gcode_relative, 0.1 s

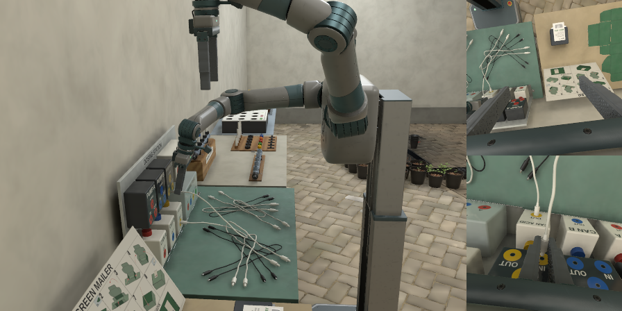R 699 68 211, 24 0 -97, 1 100 0, 13. L 479 511 713, 0 0 -100, 0 100 0, 128. Base. Camera 288 1671 887, 11 -94 -31, -99 -11 -3

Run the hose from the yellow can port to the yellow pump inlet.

T1 G91 G1 X2.6 Y0.3 Z-0.4 A0.0 B0.0 C0.0 S0.2
